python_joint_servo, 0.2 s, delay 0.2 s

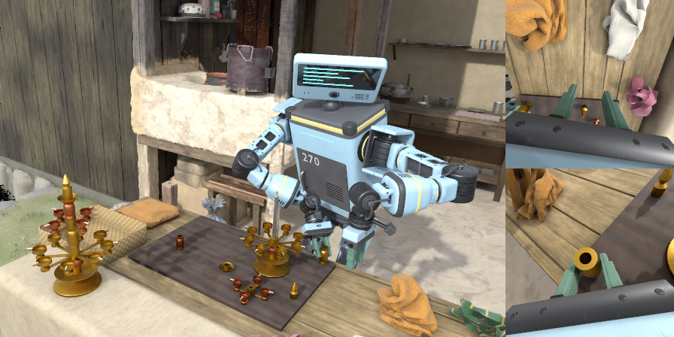R joints 90 -7 -127 111 5 -55 -89, 244 178 62, 28 68 -68, 92 -39 -1, 34. L joints 115 75 -100 105 91 -86 -52, 435 437 237, -1 0 -100, 99 14 -1, 43. Torso joints 468. Base. Camera 1367 1027 900, -62 -71 -34, -76 64 5
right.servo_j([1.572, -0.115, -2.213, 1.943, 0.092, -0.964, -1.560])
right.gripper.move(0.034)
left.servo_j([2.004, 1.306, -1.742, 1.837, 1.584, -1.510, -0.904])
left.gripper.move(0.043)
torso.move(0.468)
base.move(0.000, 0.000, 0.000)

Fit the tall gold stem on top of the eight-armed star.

right.servo_j([1.779, -0.073, -2.080, 2.131, 0.292, -1.010, -1.590])
right.gripper.move(0.000)
